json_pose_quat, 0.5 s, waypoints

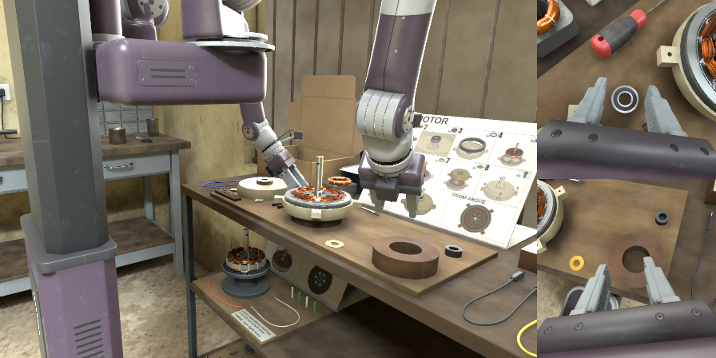R 341 -295 140, 59 26 -76, 42 -91 1, 47. L 492 135 48, 39 -52 -76, -80 -61 1, 53. Base. Camera -242 -705 352, 57 78 -24, 81 -59 1
{"right": {"position": [0.341, -0.295, 0.140], "rotation": [0.069, -0.916, -0.206, -0.338], "gripper": 0.047}, "left": {"position": [0.492, 0.135, 0.048], "rotation": [0.155, 0.842, -0.416, 0.306], "gripper": 0.053}, "base": [0.000, 0.000, 0.000]}

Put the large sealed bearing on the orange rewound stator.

{"left": {"position": [0.491, 0.135, 0.034], "rotation": [0.154, 0.843, -0.414, 0.307]}, "base": [0.001, 0.001, -0.001]}
